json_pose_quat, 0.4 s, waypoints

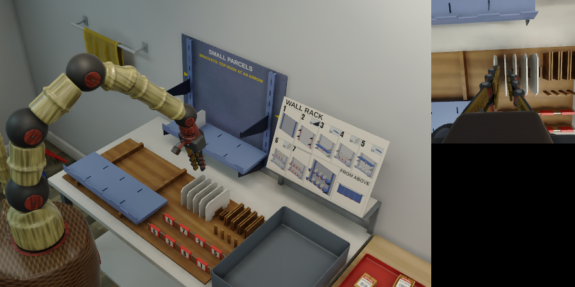R 652 126 196, 23 11 -97, 41 -91 -1, 14. Camera 93 -1260 1425, 33 73 -60, 91 -41 1
{"arm": {"position": [0.652, 0.126, 0.196], "rotation": [0.031, -0.969, -0.207, -0.127], "gripper": 0.014}}

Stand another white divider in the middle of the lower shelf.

{"arm": {"position": [0.660, 0.033, 0.173], "rotation": [0.028, -0.970, -0.207, -0.127]}}
